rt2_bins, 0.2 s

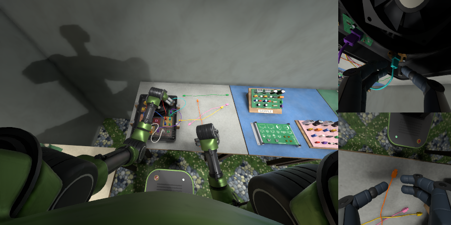R 345 -195 53, 2 12 -99, -24 96 11, 23, tips 0 -21 129, 12 19 131, -12 19 131. L 667 24 53, 18 -56 -81, 84 52 -18, 28, tips 0 23 144, 12 -22 141, -12 -22 146. Base. Camera 101 4 802, 52 3 -85, 6 -100 0

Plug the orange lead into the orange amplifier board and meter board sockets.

0 128 128 128 128 128 128 208 128 128 128 128 128 128 128 128 128 128 128 128 128 128 128 197 128 126 128 128 133 129 128 126 128 128 128 128
